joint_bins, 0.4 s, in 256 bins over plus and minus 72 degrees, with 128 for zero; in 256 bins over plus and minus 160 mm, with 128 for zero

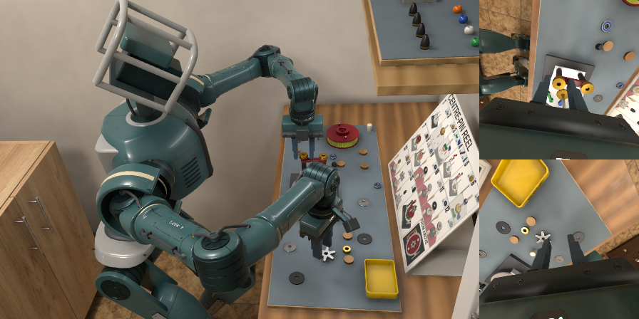R joints 109 43 -106 106 -78 84 -89, 445 -177 104, 0 0 -100, -51 -86 0, 33. L joints 91 46 -80 117 96 -99 161, 393 163 117, 0 -1 -100, 100 -1 0, 33. Torso joints 294. Base. Camera 452 -965 976, -17 78 -60, 99 13 -11

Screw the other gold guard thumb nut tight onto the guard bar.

128 128 128 128 128 128 128 76 128 128 128 128 128 128 134 33 128 128 128 128
